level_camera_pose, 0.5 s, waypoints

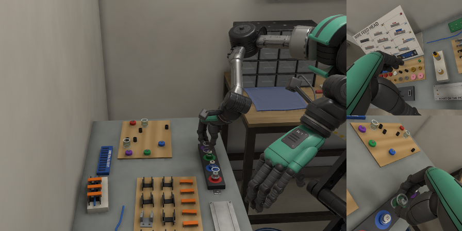R 109 728 1187, -4 100 1, -49 -3 87, 17, tips 15 31 124, 24 64 126, 6 62 125, -11 43 56, -22 42 51. L 195 505 655, 0 100 0, 90 0 44, 96, tips 15 12 123, 21 -106 124, 4 -106 125, -13 -107 122, -28 -104 102. Base. Camera 827, 0 47 89, 100 0 0
R527682547496600501451497587017t500500500i500500500m500500500r500500500l500500500 L549626414500600500590500544096t500500500i500500500m500500500r500500500l500500500 B500500500

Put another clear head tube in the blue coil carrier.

R532687542496600501451497587003t502512497i499493498m501495498
